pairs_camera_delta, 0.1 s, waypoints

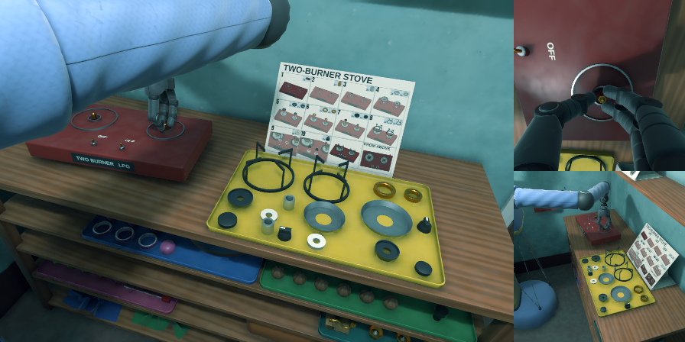R -296 -155 1103, -5 79 61, 26 -58 77, 10, tips 0 -17 177, 15 15 178, -15 15 178. Base. Camera 677, 5 -79 -61

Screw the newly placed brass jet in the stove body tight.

position x=-1 y=-1 z=+1 rotation rx=+0.1 ry=-0.2 rz=-0.2 grip=+9 thumb thumb_x=+0 thumb_y=-4 thumb_z=+0 index index_x=+0 index_y=+5 index_z=+0 middle middle_x=+0 middle_y=+6 middle_z=+0
